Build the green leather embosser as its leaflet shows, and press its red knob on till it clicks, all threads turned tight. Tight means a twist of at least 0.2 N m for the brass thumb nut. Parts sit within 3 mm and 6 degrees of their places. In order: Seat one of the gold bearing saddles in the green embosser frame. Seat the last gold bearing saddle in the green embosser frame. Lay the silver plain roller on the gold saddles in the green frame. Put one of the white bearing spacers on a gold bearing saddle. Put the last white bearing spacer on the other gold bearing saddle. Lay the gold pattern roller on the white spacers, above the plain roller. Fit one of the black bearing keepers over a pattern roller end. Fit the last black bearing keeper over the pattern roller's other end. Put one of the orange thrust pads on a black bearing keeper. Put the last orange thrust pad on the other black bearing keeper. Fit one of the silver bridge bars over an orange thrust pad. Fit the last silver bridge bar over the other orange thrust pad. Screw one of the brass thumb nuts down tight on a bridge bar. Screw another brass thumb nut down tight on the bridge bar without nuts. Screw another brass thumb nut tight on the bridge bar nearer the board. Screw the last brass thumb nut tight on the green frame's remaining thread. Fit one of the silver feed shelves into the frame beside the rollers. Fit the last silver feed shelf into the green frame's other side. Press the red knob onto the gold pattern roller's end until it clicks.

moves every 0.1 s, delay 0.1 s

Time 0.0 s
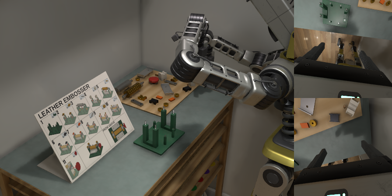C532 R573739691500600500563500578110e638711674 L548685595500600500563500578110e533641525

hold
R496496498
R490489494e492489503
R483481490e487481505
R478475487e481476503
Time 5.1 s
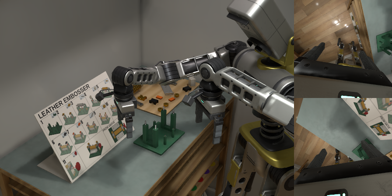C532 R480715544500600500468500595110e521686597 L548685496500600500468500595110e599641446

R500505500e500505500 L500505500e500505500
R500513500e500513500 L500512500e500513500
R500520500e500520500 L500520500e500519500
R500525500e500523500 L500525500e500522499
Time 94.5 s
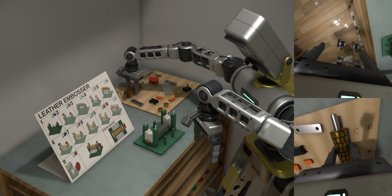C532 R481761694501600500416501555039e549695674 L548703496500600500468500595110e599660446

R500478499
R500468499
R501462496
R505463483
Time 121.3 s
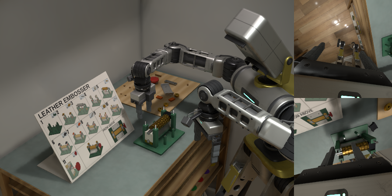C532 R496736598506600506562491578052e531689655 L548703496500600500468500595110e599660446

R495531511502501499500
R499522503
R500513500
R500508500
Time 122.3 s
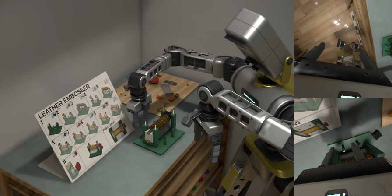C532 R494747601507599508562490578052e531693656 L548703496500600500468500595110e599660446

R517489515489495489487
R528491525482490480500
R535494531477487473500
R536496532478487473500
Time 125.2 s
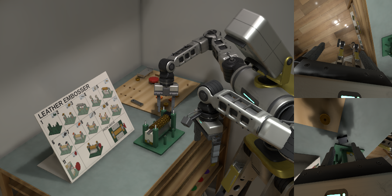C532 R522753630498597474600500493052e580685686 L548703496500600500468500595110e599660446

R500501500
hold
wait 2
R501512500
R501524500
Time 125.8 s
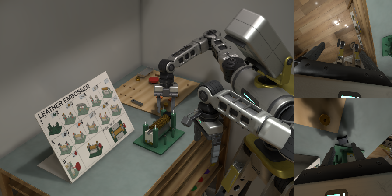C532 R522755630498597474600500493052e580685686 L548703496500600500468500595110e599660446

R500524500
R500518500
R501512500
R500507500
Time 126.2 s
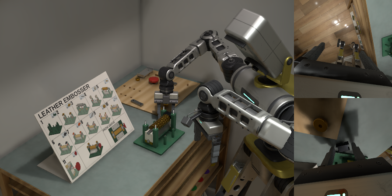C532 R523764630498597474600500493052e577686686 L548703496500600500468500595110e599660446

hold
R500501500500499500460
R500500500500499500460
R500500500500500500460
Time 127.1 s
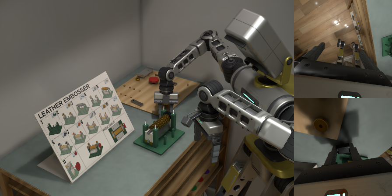C532 R522761630498597474600500494039e577686686 L548703496500600500468500595110e599660446

R465490509500493500500
R457496510500492500500
R457501511500492500500
R464506510501494500500
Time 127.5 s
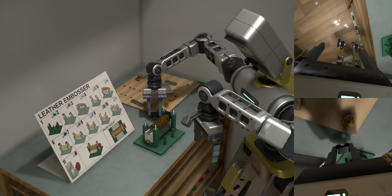C532 R505759634502596474600499505039e566690683 L548703496500600500468500595110e599660446

R472509507501496501500
R484510504
R494510502
R500509501
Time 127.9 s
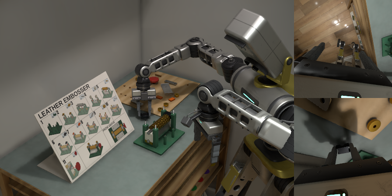C532 R497763636502597475600500509039e559692680 L548703496500600500468500595110e599660446

R501506500
hold
hold
R500500500
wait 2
R500500500500500500513
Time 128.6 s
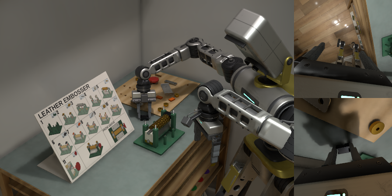C532 R497764636502597475600500509039e559693680 L548703496500600500468500595110e599660446

hold
hold
hold
R500499500
R500492500
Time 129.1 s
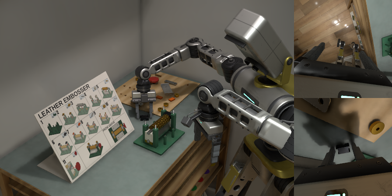C532 R497764636502597475600500509052e559693680 L548703496500600500468500595110e599660446

R500483500500499500500
R500479500501492500500
R501479501502483500500
R501483501505470501500
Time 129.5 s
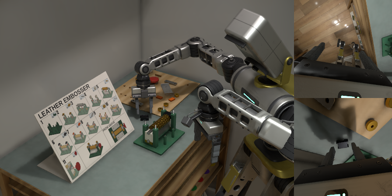C532 R497756636505597477598500522052e559692680 L548703496500600500468500595110e599660446

R501488502507459503500
R501490502507454504500e489499495
R500490502506453505487e492498496
R499491501505453506500e496497499
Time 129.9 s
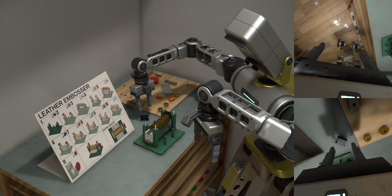C532 R498751637509599492564501577050e555692678 L548703496500600500468500595110e599660446

R499491500504453506500
R499490497502454507500
R499492495501458507500
R500500495501474504500
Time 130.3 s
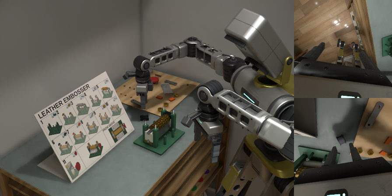C532 R497747636501600500500500600039e556691678 L548703496500600500468500595110e599660446

R500509496500490501500
R500511498
R500508499500500500500
R500504500
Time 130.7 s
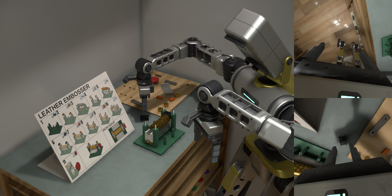C532 R497751635500600500491500600039e555691678 L548703496500600500468500595110e599660446

hold
hold
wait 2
R500512500500501500500
R500525500
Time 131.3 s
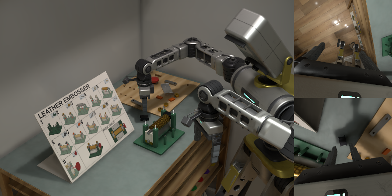C532 R497751635500600500491500600039e555692678 L548703496500600500468500595110e599660446

R500526500500501500500
R500520500
R500513500
R500508500
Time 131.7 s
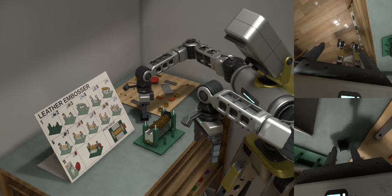C532 R497762635500600500493500600039e554693677 L548703496500600500468500595110e599660446

hold
R500501500500500500461
hold
hold
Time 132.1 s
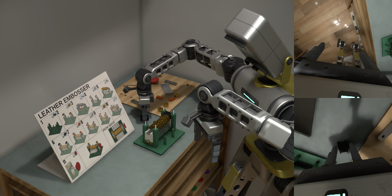C532 R497763635500600500493500600026e554694677 L548703496500600500468500595110e599660446

hold
R500499500
R501492499
R501483495500501500500
R502475482500506500500
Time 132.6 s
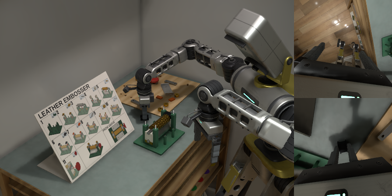C532 R497761635500600500493500600026e554693677 L548703496500600500468500595110e599660446

R503469468500511500500
R504467458500515500500
R506467453500519500500e476495484
R506467451500522500500
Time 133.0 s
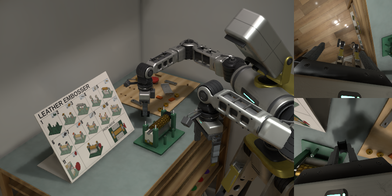C532 R499747620500600500512500599026e547692672 L548703496500600500468500595110e599660446

R506468451500523500500
R506469450500522500500
R506470450499520500500
R505475453499517500500
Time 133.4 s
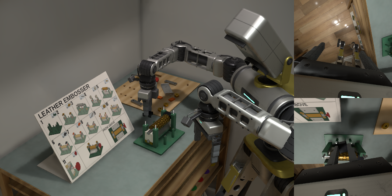C532 R502733598500600501543500590026e534690659 L548703496500600500468500595110e599660446

R505483458500513500500e479490470
R503496470500508500500
R502506483
R501509493499501500500
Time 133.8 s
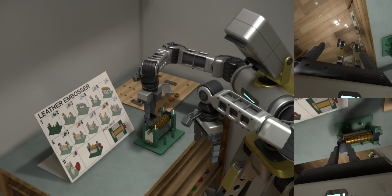C532 R504728582500600501558500582026e527687649 L548703496500600500468500595110e599660446

R500507498
hold
R500501501
hold
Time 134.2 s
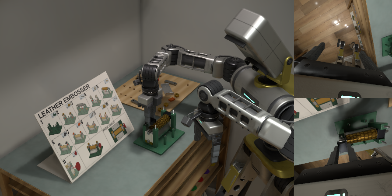C532 R504731581500600500558500582026e527688649 L548703496500600500468500595110e599660446

hold
hold
R500506500
R500513501500501500500
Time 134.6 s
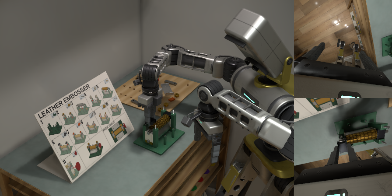C532 R504732582500600500558500582026e527689649 L548703496500600500468500595110e599660446

R500514501
R501511500
R501510500
R500510500
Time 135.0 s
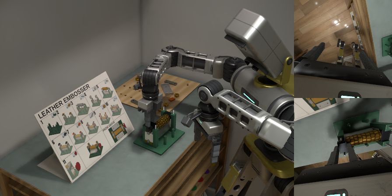C532 R504737582499600500559501581026e528691650 L548703496500600500468500595110e599660446

R500508500
R500506500
R500503500
hold
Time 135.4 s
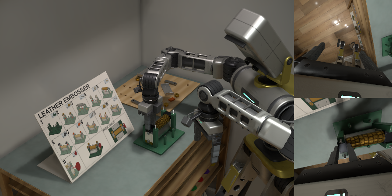C532 R504740582500600500559500581026e528692650 L548703496500600500468500595110e599660446

hold
R500500500500500500510
hold
hold
hold
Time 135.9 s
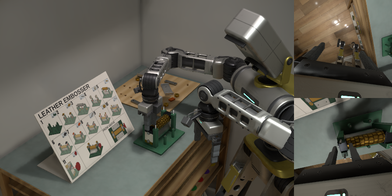C532 R504740582500600500559500581036e528692650 L548703496500600500468500595110e599660446

R500498500
R500491500
R500483501
R501477505
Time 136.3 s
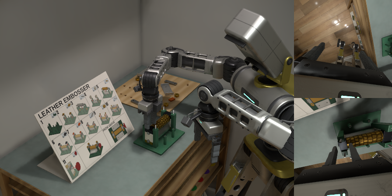C532 R504736582500600500559501581036e528691650 L548703496500600500468500595110e599660446

R502476514
R505484534
R507494553500499500500
R508504562
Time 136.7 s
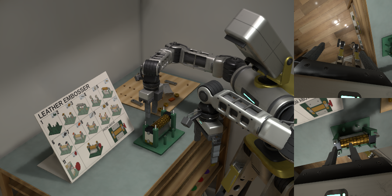C532 R506729596499600500558501581036e535689661 L548703496500600500468500595110e599660446

R508510564501499499500
R508512563501499499500
R509512563500499500500
R509512564500499500500
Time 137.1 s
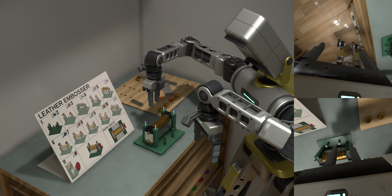C532 R509734624500600499557501582036e556689678 L548703496500600500468500595110e599660446

R508512564
R508513563501499500500
R508513563501498500500e540497512
R508512563e536500508
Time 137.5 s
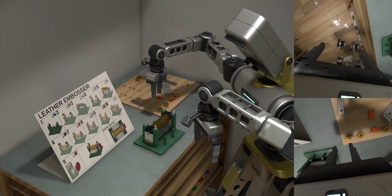C532 R513740652500600500555500583036e576687686 L548703496500600500468500595110e599660446

R508513562500499500500
R508514557
R507514548
R504514531
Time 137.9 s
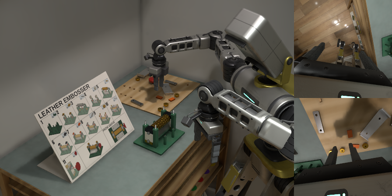C532 R516746677500600499555500584036e587686687 L548703496500600500468500595110e599660446

R502513515
R500511506
R500507502
R500504499
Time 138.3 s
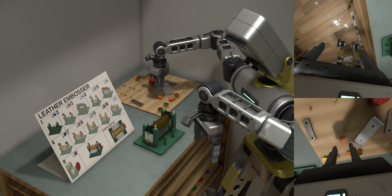C532 R516750681500600500555500584036e588686687 L548703496500600500468500595110e599660446

hold
hold
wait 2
R500513500
R500525501
